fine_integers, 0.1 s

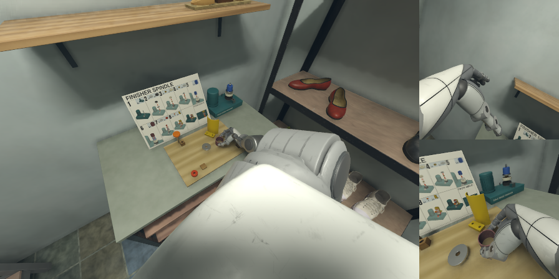R 365 -511 41, 63 33 -71, 46 -89 0, 26, tips 14 21 134, 16 77 135, 7 48 73, -11 44 65. L 505 107 561, 48 -77 -43, -88 -42 -23, 104, tips 9 10 133, 25 -112 135, 6 -113 135, -11 -113 131. Base. Head -53 50. Camera 99 -61 673, 38 -51 -77, -80 -60 0
36482,-51057,4140,-26623,-6543,-11028,2554,1365,2061,13407,1639,7718,13510,715,4752,7320,-1061,4374,6479,50470,10739,56144,19038,-13961,13906,10370,877,989,13310,2492,-11247,13485,647,-11254,13532,-1140,-11326,13128,0,0,0,-9212,8800

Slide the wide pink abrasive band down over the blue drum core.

36426,-51134,4710,-26623,-6544,-11031,1071,1443,2886,13279,1724,6920,13353,715,4752,7066,-1063,4483,6217,50481,10733,56140,19032,-13963,13918,10370,878,986,13311,2493,-11248,13484,647,-11251,13532,-1141,-11326,13128,12,-10,0,-9205,8796
